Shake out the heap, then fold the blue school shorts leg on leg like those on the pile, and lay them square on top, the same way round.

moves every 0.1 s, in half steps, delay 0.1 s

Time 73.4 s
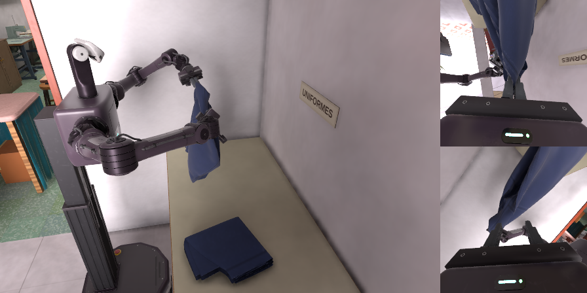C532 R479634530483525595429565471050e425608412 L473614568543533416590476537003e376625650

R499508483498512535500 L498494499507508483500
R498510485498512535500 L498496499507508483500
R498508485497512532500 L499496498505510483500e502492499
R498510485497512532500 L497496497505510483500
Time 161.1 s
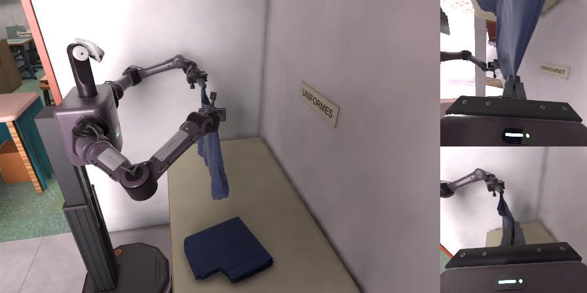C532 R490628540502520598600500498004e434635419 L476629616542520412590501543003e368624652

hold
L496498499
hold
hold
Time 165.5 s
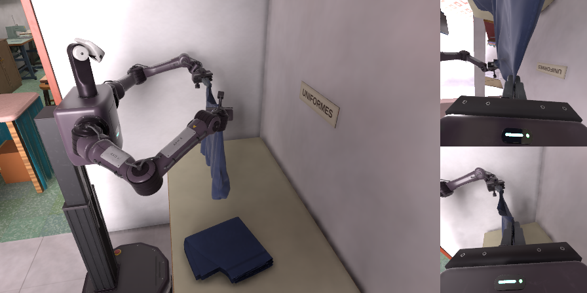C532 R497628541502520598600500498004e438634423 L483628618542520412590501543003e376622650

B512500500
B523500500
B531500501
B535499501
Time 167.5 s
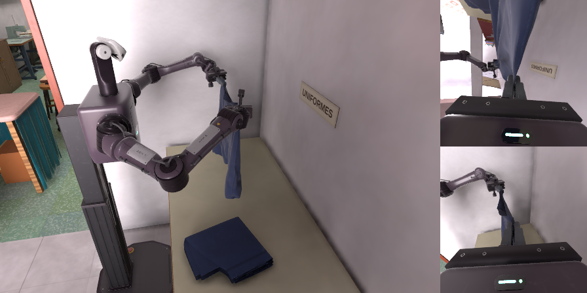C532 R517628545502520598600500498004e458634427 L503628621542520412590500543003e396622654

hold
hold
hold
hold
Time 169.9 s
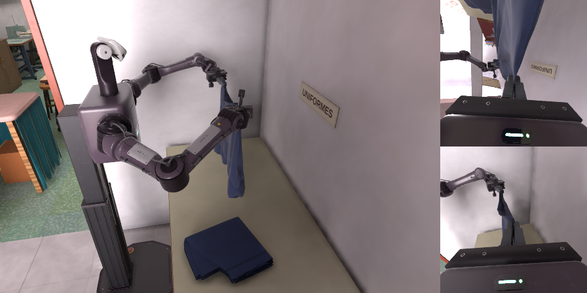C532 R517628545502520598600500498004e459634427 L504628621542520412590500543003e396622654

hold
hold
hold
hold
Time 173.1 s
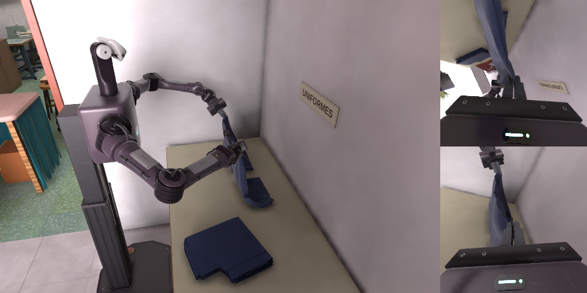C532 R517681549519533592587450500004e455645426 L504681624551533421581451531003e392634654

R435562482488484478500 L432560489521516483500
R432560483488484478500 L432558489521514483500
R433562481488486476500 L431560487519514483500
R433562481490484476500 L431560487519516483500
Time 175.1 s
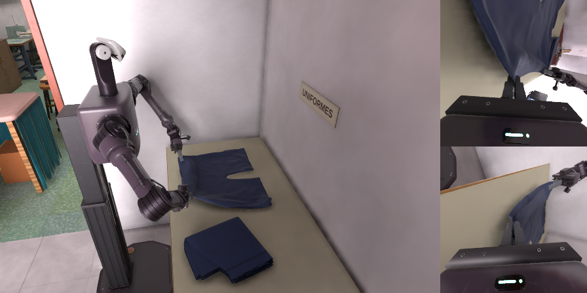C532 R449748536501557582498418557004e444659421 L435748612530557424519418446003e376637655

R459520491496492493500 L461518491506508493500
R479508494499496496500 L479510494
R493502496501498498500
R499500498 L498498499500502500500
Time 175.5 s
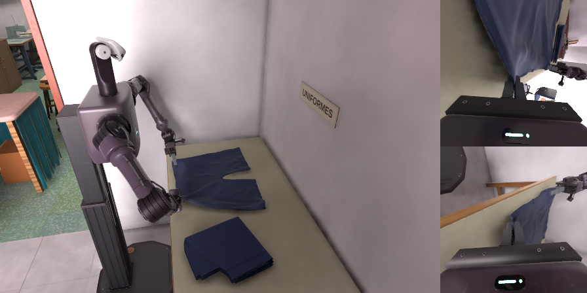C532 R440753534499558581489419558004e443661422 L426753610529559424511420442003e375638655

hold
hold
hold
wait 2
R500498500 L500498500
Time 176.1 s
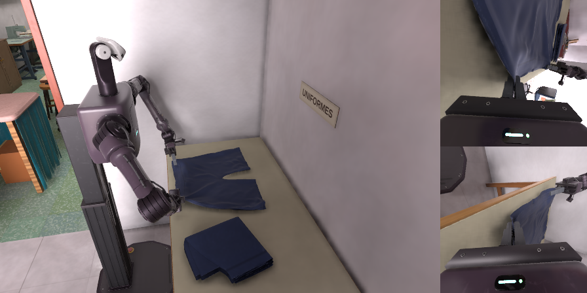C532 R440753534499559581489419558004e443661422 L426753610528559424511419442003e375638655

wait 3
L499498498500500500522
hold
hold
R499500498
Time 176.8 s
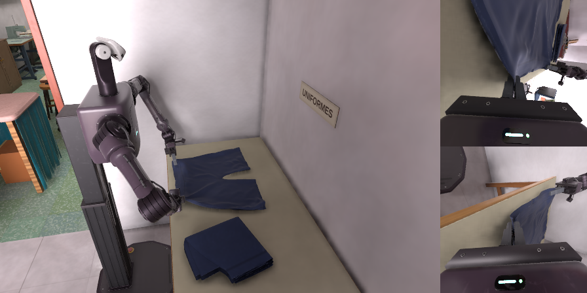C532 R441753535499559581489419558004e443661422 L427753611528559424511419442003e375638655

hold
hold
hold
hold
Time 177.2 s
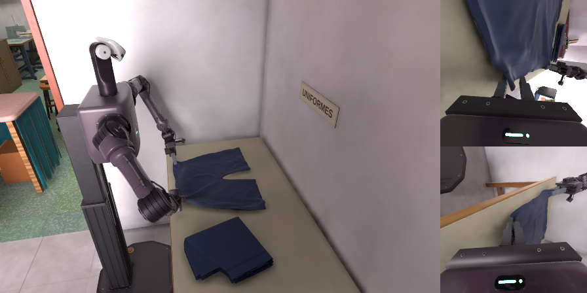C532 R441753535499559581489419558004e443661422 L426753611528559424511419442025e375638655

L492492512507500498500
L487484525511502497500
L482476534518504497500
L485468537522504496500
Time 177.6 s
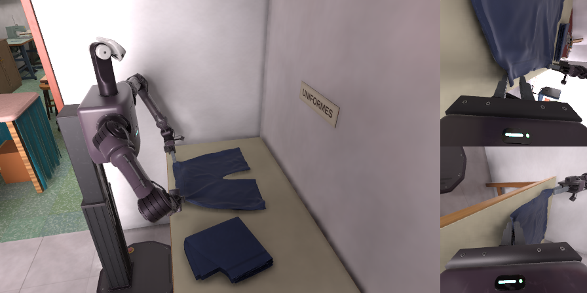C532 R441753535499559581489419558004e443661422 L425751615528563427509423437025e373635656

L495458526521502491500
L510450509520500489503
L527440499518498486500
L546432492517498484505
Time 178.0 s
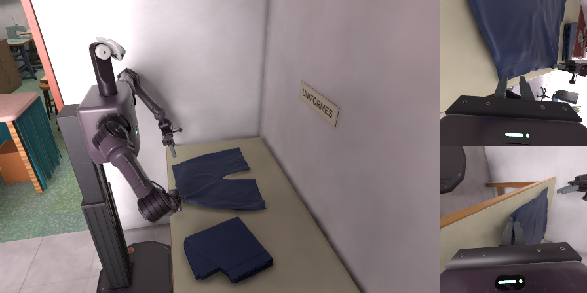C532 R441753535499559581489419558004e443661422 L425741620533572438504434425025e361627655

L558428485515498483500
L569426482515496483500
L576430480515496483500
L579436477515496483504
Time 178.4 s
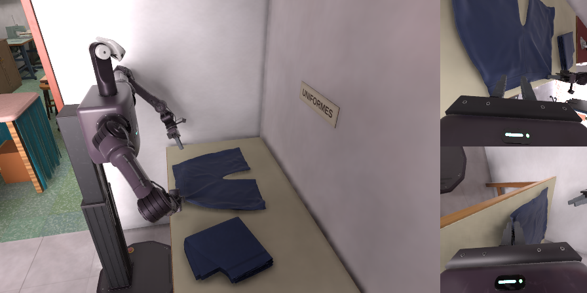C532 R441753534499558581489419558004e443661422 L439726617543574448498443418030e353622652

L578446474515496483500
L576458474515496485500
L568472471514498487500
L561484469511498491500
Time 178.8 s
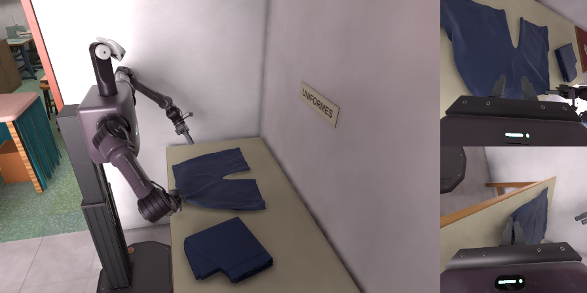C532 R441753534499559581489419558004e443661422 L459715611554574459494455411034e358624654

L557490466508498494500
L557492466508498494503
L556492462508496494500
L556492457509496496500
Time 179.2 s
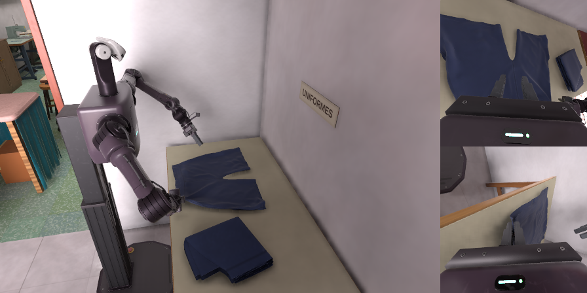C532 R441753534499559581489419558004e443661422 L470713604557573464493460409034e366628655

L556492456509498496500e572518504
L558492456508498494500e578514497
L557492454508498494500
L556494449509498496500
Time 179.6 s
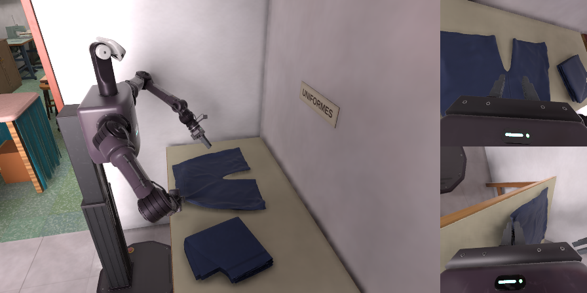C532 R441753534499559581489419558004e443661422 L483712595561573469494466406037e381631656

L558494448509496496500
L557492443508496494503
L556494441508498494500
L559494440509498496504
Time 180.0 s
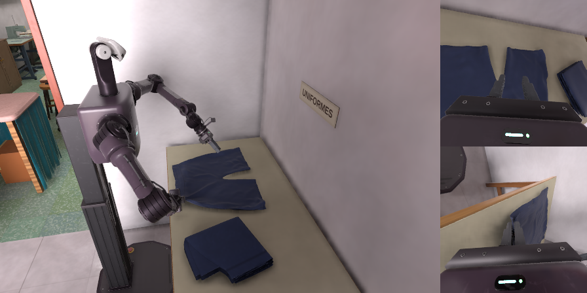C532 R441753534499559581489419558004e443661422 L497711583564573475495472404037e399635652

L557494439509498496500e589508457
L557494437508498494500
L556494433508498494500
L555496430507498496500
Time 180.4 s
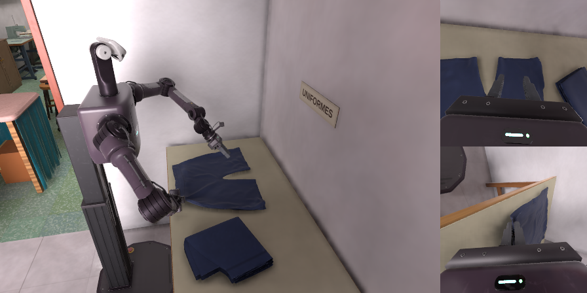C532 R441753534499558581489419558004e443661422 L510710569566572481495479402041e418638643

L555496428507496496500
L556496426507496496500
L557496424510498494503
L557494423510498494500
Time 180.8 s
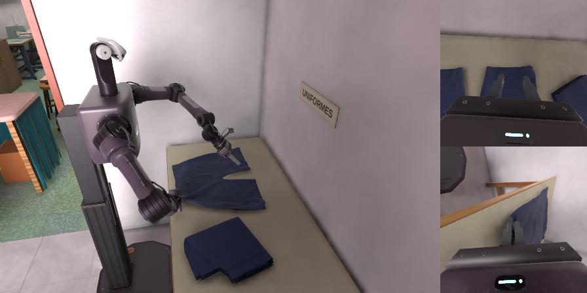C532 R441753534499558581489419558004e443661422 L523710553569571487497485401041e434641628

L556494420507498496500
L554496418507498496500
L551496423508498494500
L545496428507498496500
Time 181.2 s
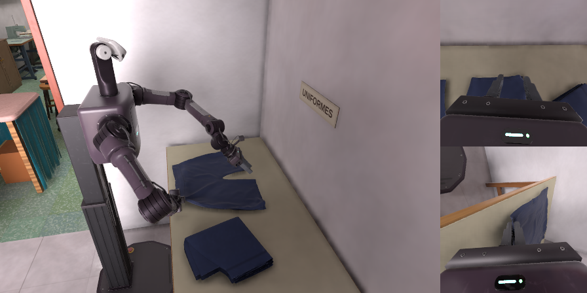C532 R441753534499558581489419558004e443661422 L538710532572569493498492400044e447643601

L535496443505498497500
L524496459503500497500
L512496480501500496500
hold
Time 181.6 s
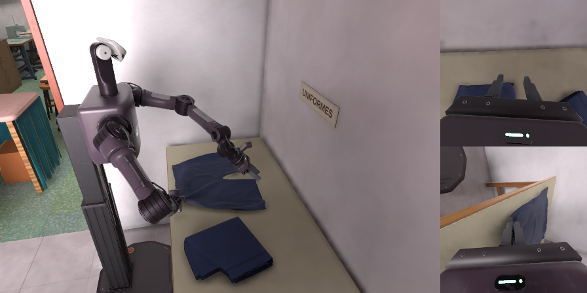C532 R441753534499558581489419558004e443661422 L544709522573568496499495400044e450643589

hold
L497498503500500500500
hold
R498498499
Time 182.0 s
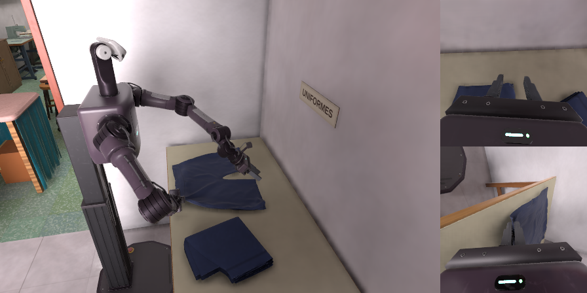C532 R441753534499558581489419558004e443661422 L544709522573568496499495400044e450643588

L498502501
Re502502499 L498508501e502504492
R498498501e502506494 L495512503e502510494
Re500508492 L497516503e501520496
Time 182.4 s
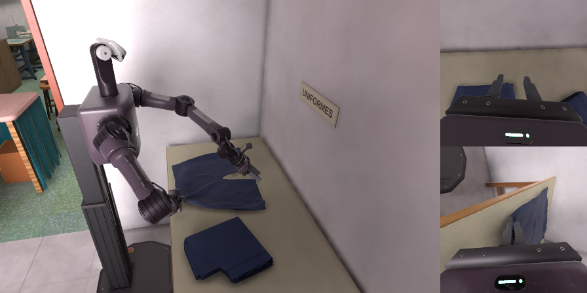C532 R441753534499558581489419558004e443662421 L544712522573568496499495400044e450644587

Re501510490 L498522501e501526496
Re501514488 L498528501e502532494
Re499516487 L498530501e501536496
Re497516487 L498534501e499538496
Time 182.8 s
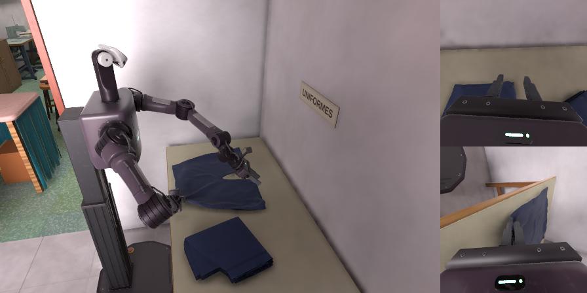C532 R441753534499558581489419558004e443664419 L544717522573568496499495400044e450649587

Re497516487 L495538503e499538496
R498498501e497518487 L497538503e500540494
Re497518487 L498538501e500542494
Re497518487 L498538501e500540494
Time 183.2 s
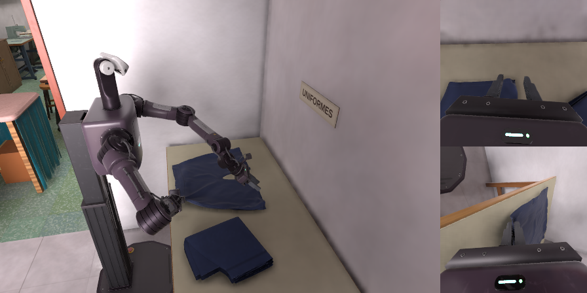C532 R441753534499558581489419558004e442668416 L544726523573568496499495400044e450657587

Re497520489 L498538501e501540496
Re495520488 L498534501e501540496
Re495520488 L498530501e501538496
Re496518491 L497528503e501534496
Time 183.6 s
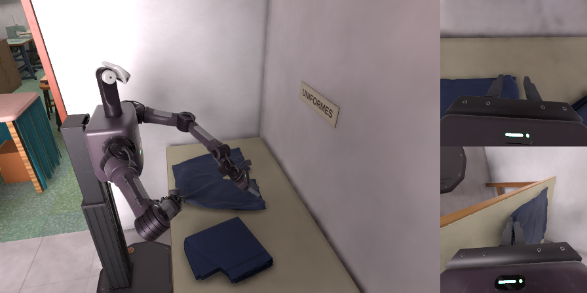C532 R441753534499558581489419558004e441673413 L544735522573568496499495400044e450666587

R498500501e498516493 L498524501e501530496
R498500501e497512495 L498518501e499522496
Re499508498 L496514501e499516496
L495508503e501508496
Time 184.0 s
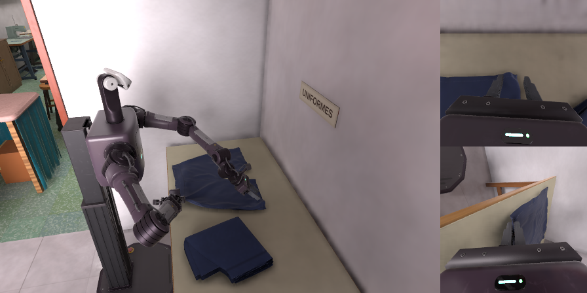C532 R441753534499558581489419558004e439676411 L544740522573568496499495400044e450673587

Le501504498
L498498501
hold
hold
hold
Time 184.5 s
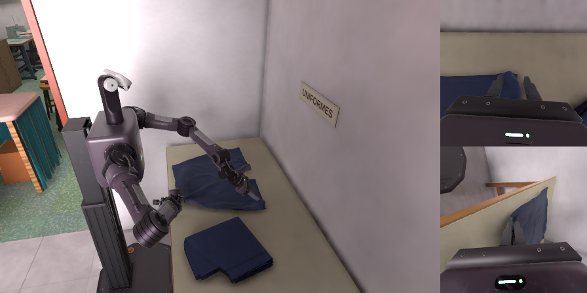C532 R441753534499558581489419558004e439677411 L544741522573568496499495400044e450674588

L500506500
L502514499502500501500
L504522499504498499500
L507528498504498499500
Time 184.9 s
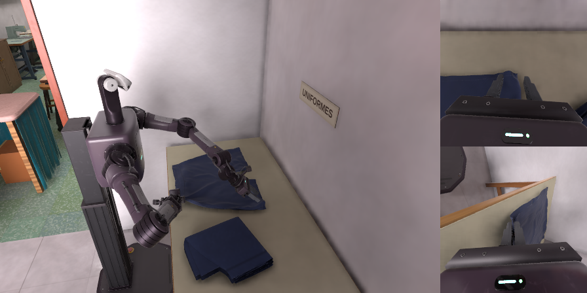C532 R441753534499558581489419558004e439677411 L545744522573568498500497400044e450675585

L505534495506498502500
L505536497506498502500
L507532498504498499500
L507530498504498499500
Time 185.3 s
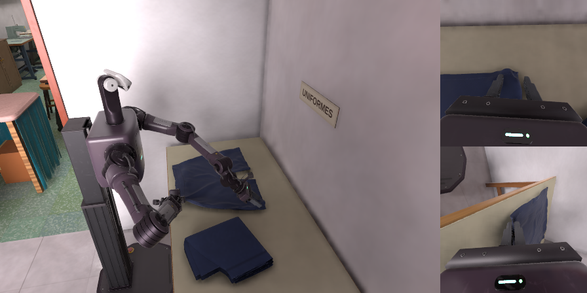C532 R441753534499558581489419558004e439677411 L547751521573569501501501400044e449677578

L502522499
L501516498502500499500
hold
L498500501
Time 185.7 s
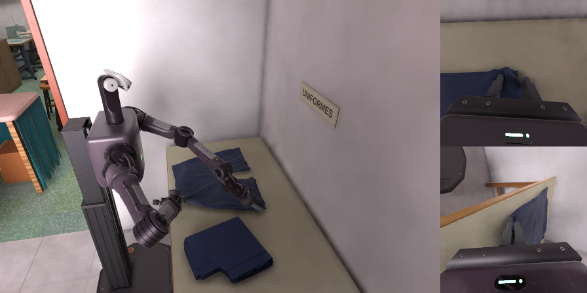C532 R441753534499558581489419558004e439677411 L548756520573568503501503400044e448680571

L499496504500500500500
hold
hold
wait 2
L495498503
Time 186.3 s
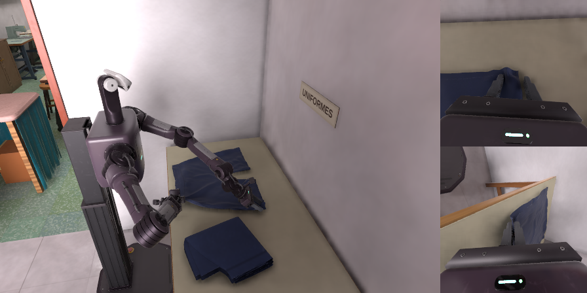C532 R441753534499558581489419558004e439677411 L548756520573569503501503400044e448680571

hold
L496498505
hold
hold
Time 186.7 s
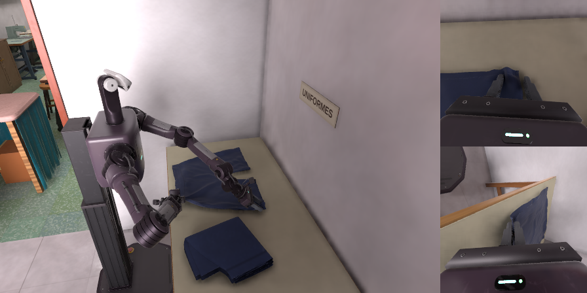C532 R441753534499558581489419558004e439677411 L548756521573569503501503400044e448680572

hold
L498500501
L498504501
L495504503500500500494
L495500505
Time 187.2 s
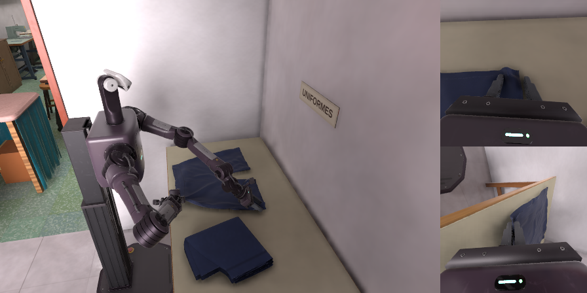C532 R441753534499558581489419558004e439677411 L548757521573569503502503400044e448681571

L494498507500500500487
L496498507
L496498507500500500490
L496502507
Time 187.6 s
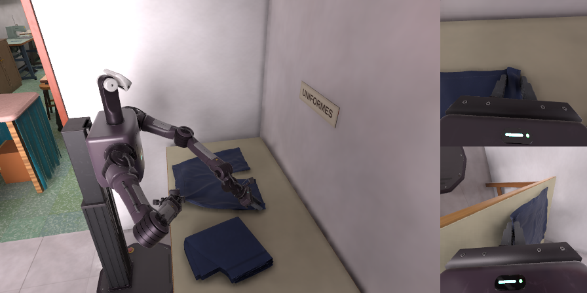C532 R441753534499558581489419558004e439677411 L548757522573569503502503400023e448681573

L496504505500500500494
L496506507
L495508505500500500493
L494508507
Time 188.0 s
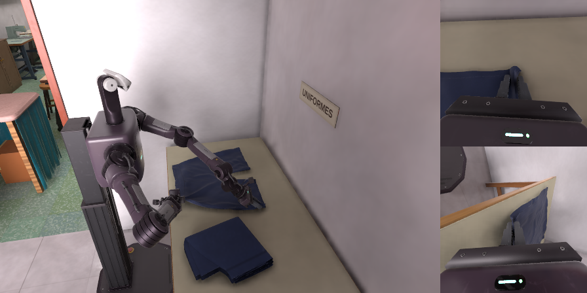C532 R441753534499558581489419558004e439677411 L548757523573568504502504400011e448681573

L495508503499502502495
L495508503499500502495
hold
L496510501
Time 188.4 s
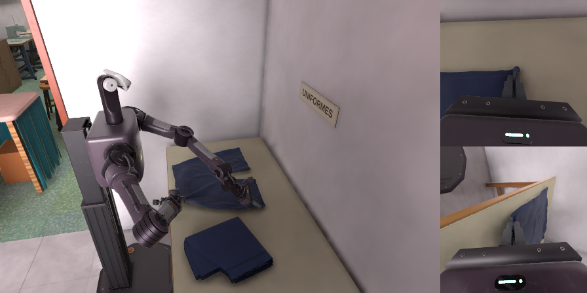C532 R441753534499558581489419558004e439677411 L548757523574568504502504400004e448681574

hold
L496508501
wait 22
L496510501
hold
L496508501
hold
hold
hold
hold
hold
hold
hold
hold
hold
hold
hold
L496510501
hold
L496508501
hold
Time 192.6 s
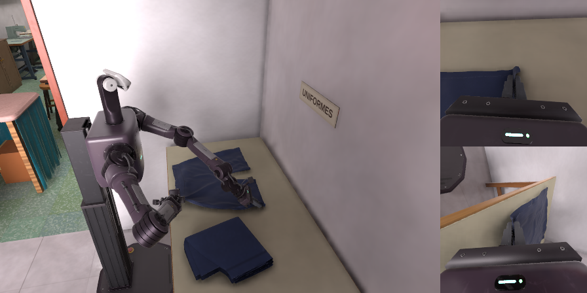C532 R441753534499558581489419558004e439677411 L548757523573568504502504400004e448681574

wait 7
L496510501
hold
hold
hold
R499492502498500499500 L495494503
R498484506 L495476505
R495476509498500499500 L495454509498500501500
